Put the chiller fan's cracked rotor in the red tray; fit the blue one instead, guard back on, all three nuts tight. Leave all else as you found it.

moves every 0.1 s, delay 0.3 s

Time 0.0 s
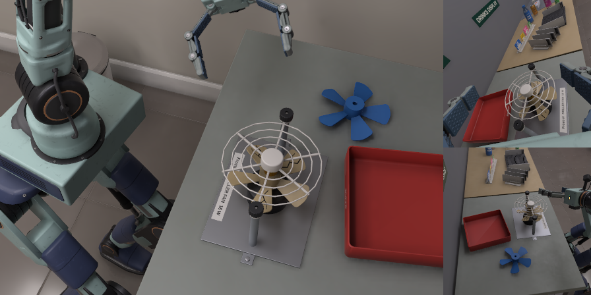C555 R512688426517532407405530493138e440621443

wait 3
Re503500496
hold
hold
Re503500497
hold
hold
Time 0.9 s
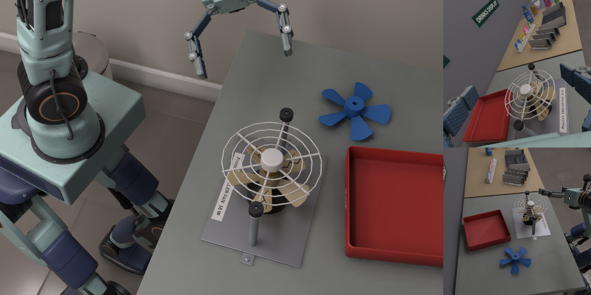C555 R512688426517532407405530493138e441621442

hold
hold
hold
B495499500
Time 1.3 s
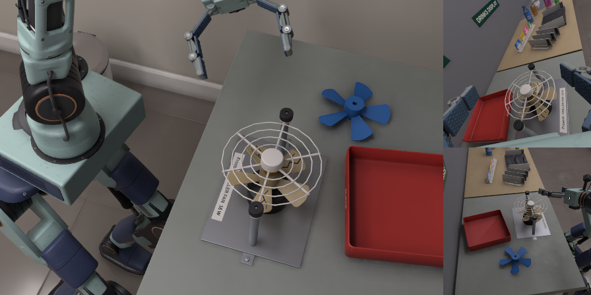C555 R512688426517532407405530493138e442621441

B482498500
B467496500
B455494500
B448493499
B446493499
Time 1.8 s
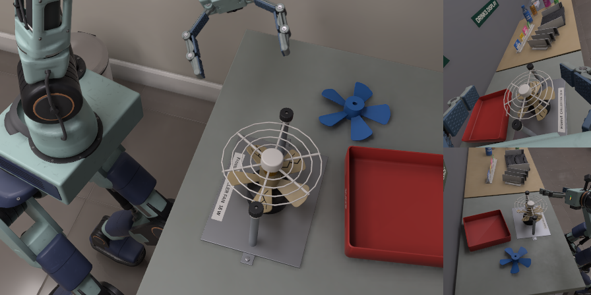C555 R510688427517532407405530493138e439621443

B448494500
B456495500
B467496500
B482498500
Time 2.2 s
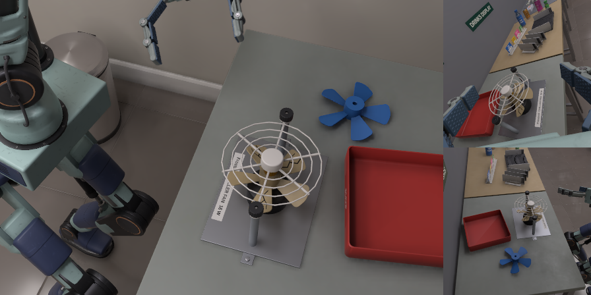C555 R489688436517532407405530493138e419621451

hold
hold
hold
hold
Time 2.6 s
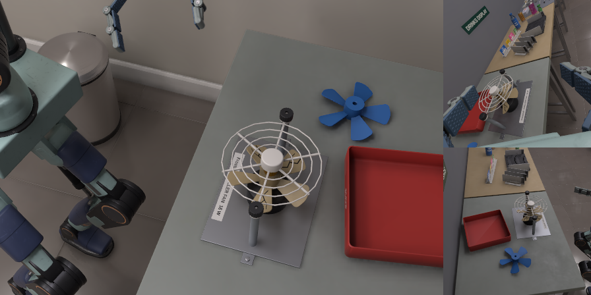C555 R475687442517532407405530493138e405621458

hold
R507502498506505487460
R514505496513511473460
R519507494519517464460
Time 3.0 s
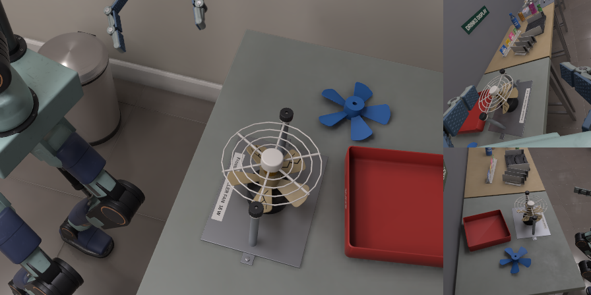C555 R476688442517532407405530493138e405621457

R522509494522521457460
R524508494522525456460
R525508494523528456460
R524509494522530459460
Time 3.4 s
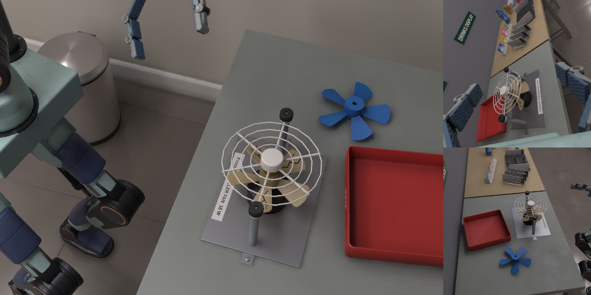C555 R481690440516542410422560515122e406621457

R523509494522532460471
R524509493521535461500
R524508493521537464500
R525509494521539466500
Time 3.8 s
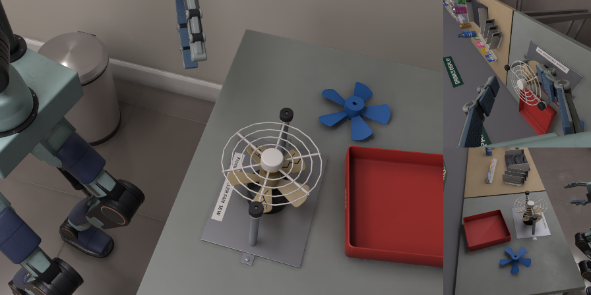C555 R491693438513561421488580559064e408622455

R525508494520542467500
R524509494520544470500
R524509493520545472500
R524508493519547474500
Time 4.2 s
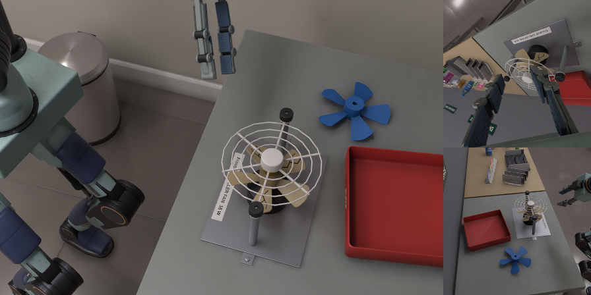C555 R502697435511577437563544564050e413623453

R524508494518549477500
R524509494518550480500
R523509494517550483500
R523509494516551486500
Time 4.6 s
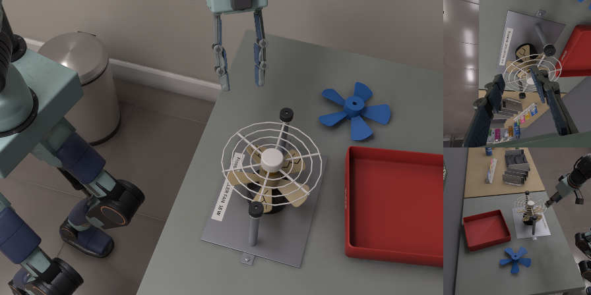C555 R512701432508588452598502519050e421625451

R522510495516551489500
R522511494516553491500
R520510495515551494500
R514508496511539497500
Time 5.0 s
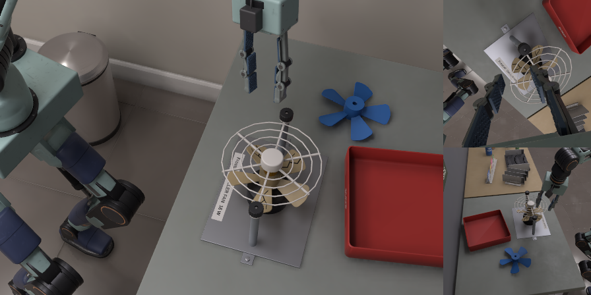C555 R523705430504597474573480435050e433631449

R507506498506525499500
R504505499505518500500e508507504
R504506499505517500500e511509516
R503504500503511500500e508506516
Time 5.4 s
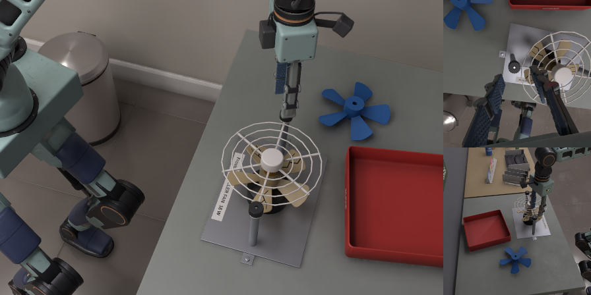C555 R532709427501600494509494401050e444639445

Re502502507
R500499499
hold
R500501500499500500489
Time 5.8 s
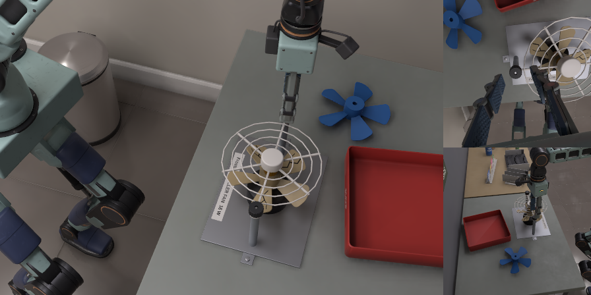C555 R534711427500600501485500401050e448642449

R500503500
R500507501500500500500
R499512501
R499516502
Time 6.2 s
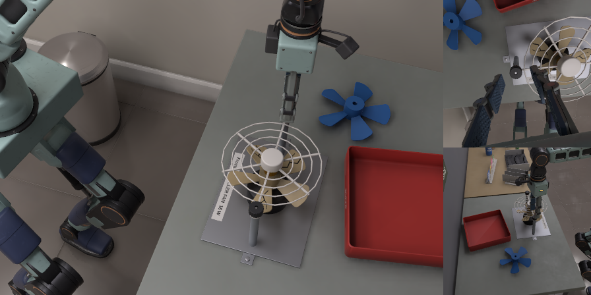C555 R534711427500600500485500401050e448642449

R500514502
R499510501500500501500
R499505500
hold
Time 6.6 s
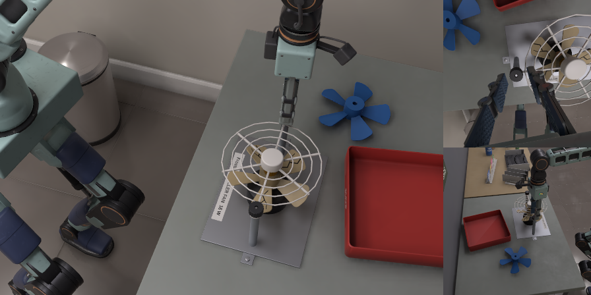C555 R533716428500600500485500401039e448642450

hold
R500500500500500500476
hold
hold
hold
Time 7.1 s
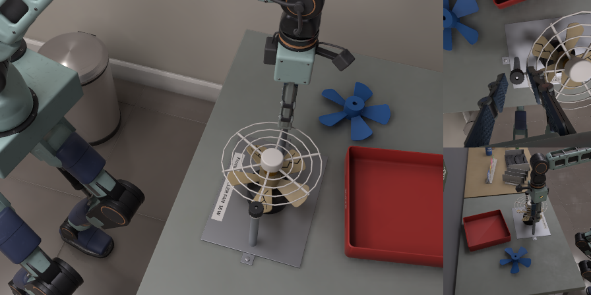C555 R533719428499600500485500401039e449642450

hold
hold
hold
hold
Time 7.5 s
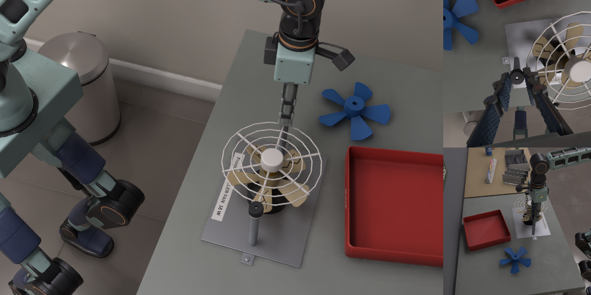C555 R533719428499600500485500401025e449642450

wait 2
R500500500500475500500
R500500500500450500500
R500500500500441500500
R500500500500441500500
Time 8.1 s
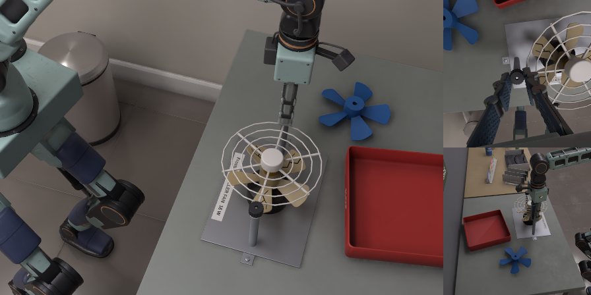C555 R533719428499600500485500401024e449642450

R500500500501441500500
R500499501500441501500
R500499501500441501500
R500499501501442501500
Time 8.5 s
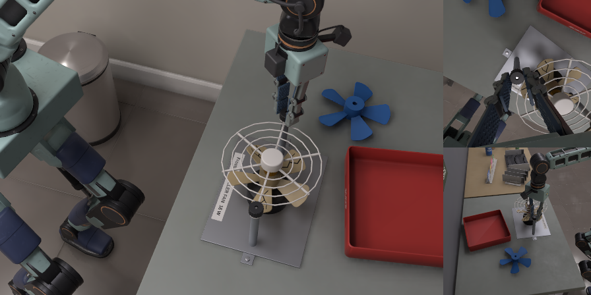C555 R533719428500600500562500421024e448641446

R500499501501440501500
R500499501501440501500
R500499501501441501500
R499499501500441501500
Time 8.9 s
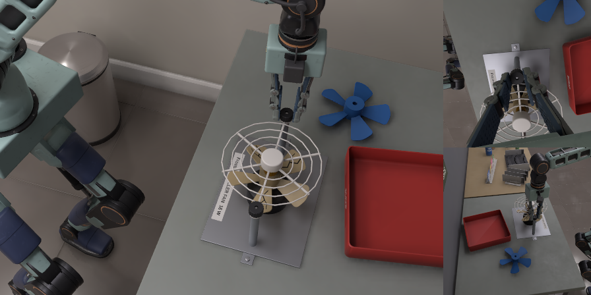C555 R533719428500600499600500498024e447641442

R499499501500441501500
R499499501500441501500
R499499501500441501500
R499499501499442501500
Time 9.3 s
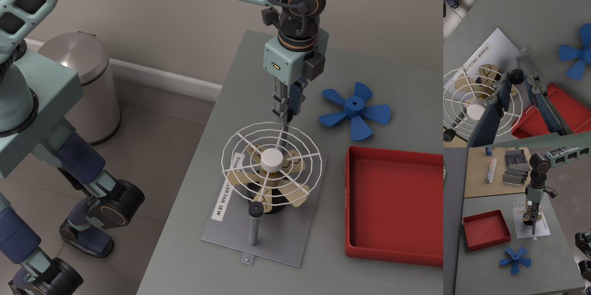C555 R533719428500600500563500578024e446641438

R499499501499442501500
R499498500499441501500
R499498500499441501500
R499498500500441501500
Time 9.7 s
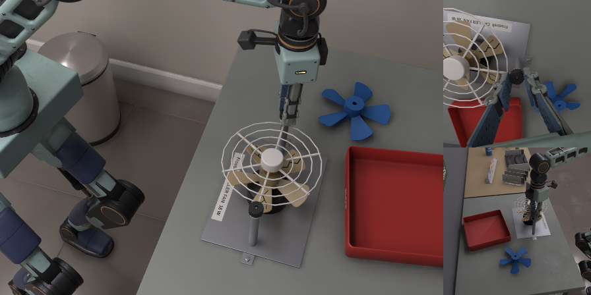C555 R533719428500600500489500599024e445641433

R500498500500441501500
R500498500500441500500
R500498500500441500500
R500498500500441501500
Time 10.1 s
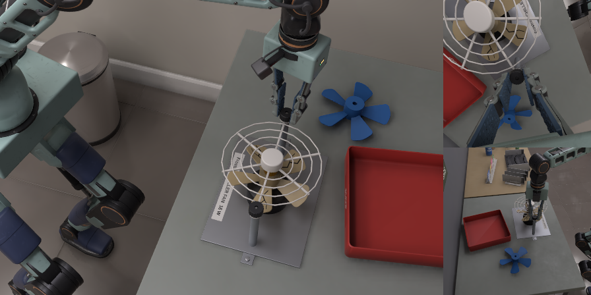C555 R533719428499600500410499545024e445642429

R500498500500441501500
R500498500500441501500
R501498500500441501500
R501498500500445501511
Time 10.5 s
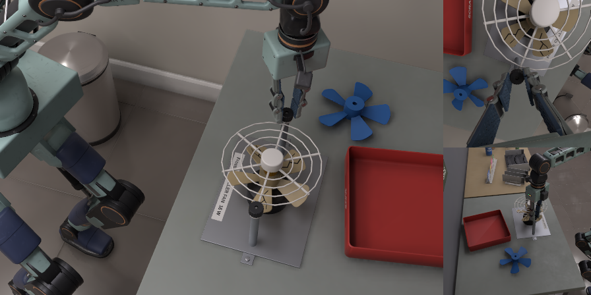C555 R533719428499600500409499458024e445644425

R501497500500466500500
hold
hold
R500500501
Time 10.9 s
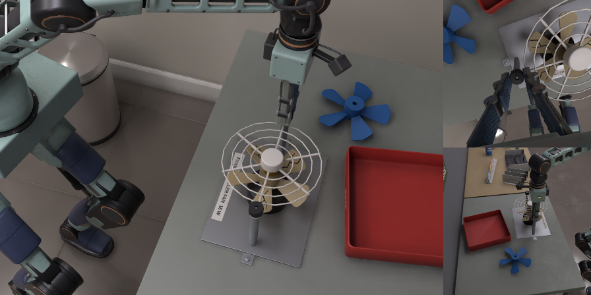C555 R533719428499600500465499406024e446646420

hold
hold
R499500500500525500500e500499501
R499500500500550500500
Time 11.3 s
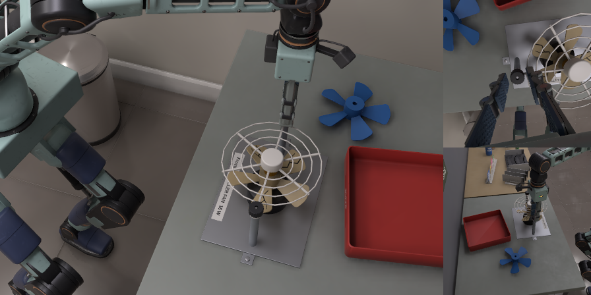C555 R533718428499600500485500401035e446646420

R500500500500557500500
R500500500500559499500
R500501500500559499500
R500500500500559500500
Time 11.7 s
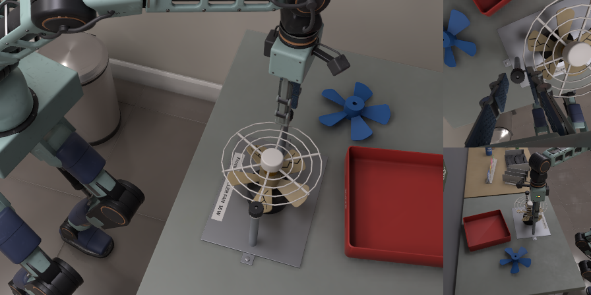C555 R533718428499600500450499413035e446645421

R500500500500559500500
R500500500500559500500
R500500500500559499500
R500500499500559499500
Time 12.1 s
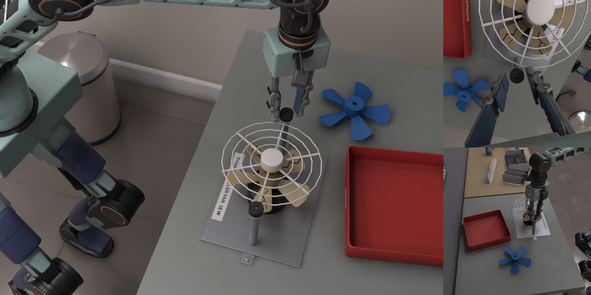C555 R533718428499600500404499474035e445643426

R500500499500559500500
R500500500500560500500
R500501500500559500500
R499500500500559500500
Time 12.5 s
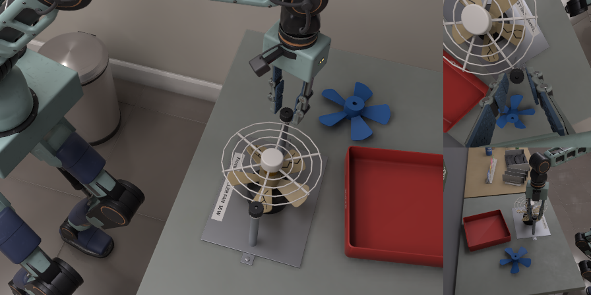C555 R533718428500600500426500568035e445642430

R500500500500558500500
R500500500500559500500
R500500500500559500500
R500500500500559499500
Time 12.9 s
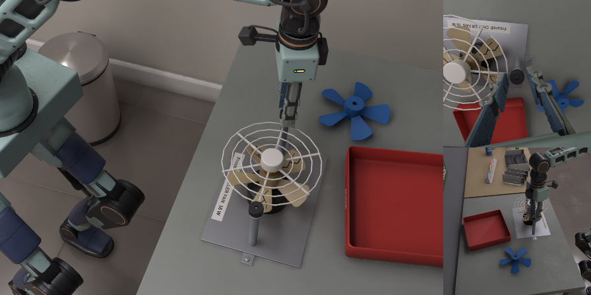C555 R533718428499600500507500600035e446641435

R500500500500558499500
R500500500500558500500
R500501500500559500500
R500501500500559500500
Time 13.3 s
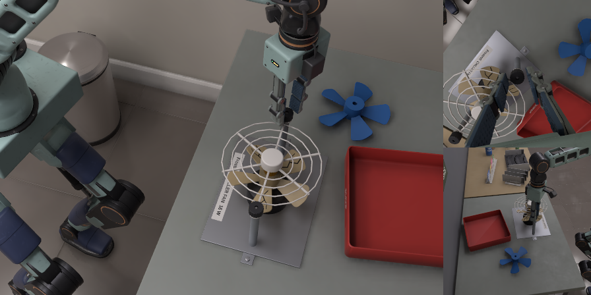C555 R533718428499600500583500556035e446641439

R500500500500560500500
R500500500500560500500
R500501500499558500500
R500501500499558500500
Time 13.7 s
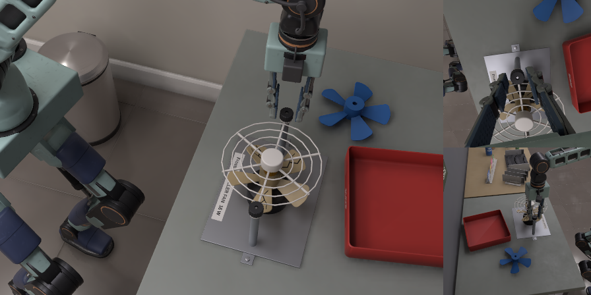C555 R533718428499600500596501472035e447641444

R500501500500558500500
R499500500500555500480
R500500500500535500500
R500501500
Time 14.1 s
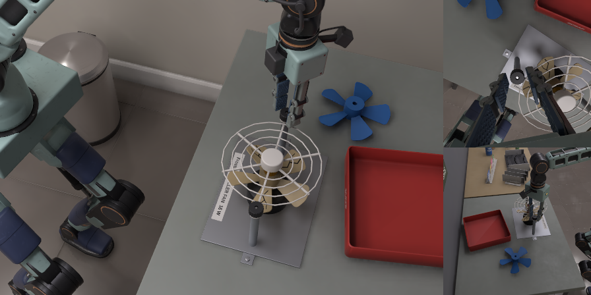C555 R533718428499600500537500407035e448642448

hold
hold
hold
R500501500500496500500
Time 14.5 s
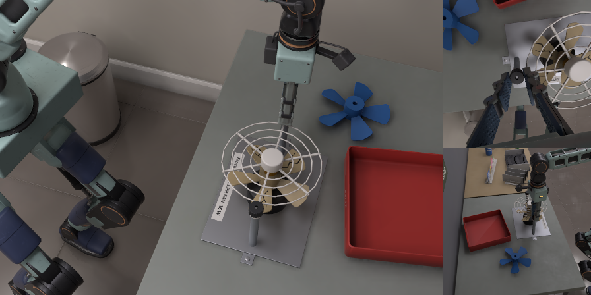C555 R533718428499600500485500401025e449642451

R500501500500475500500
R500500500500453500500
R500500500500443500500
R500500500500440500500
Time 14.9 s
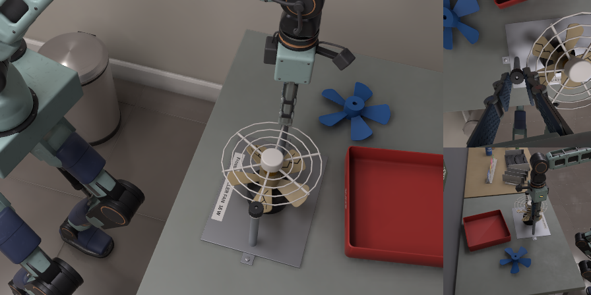C555 R533718428499600500487500401024e449642451

R500500500500440500500
R500500501500441500500
R500500501500442500500
R500500501500440501500
